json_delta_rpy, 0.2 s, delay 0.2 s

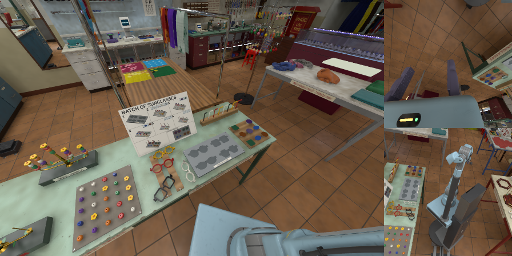R 213 -363 299, 0 0 -100, 0 100 0, 72. Base. Head 15 46. Camera 18 205 694, 67 18 -72, 26 -97 0

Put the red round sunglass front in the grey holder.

{"arm": {"position": {"x": 0.0, "y": -0.1, "z": -19.1}}}
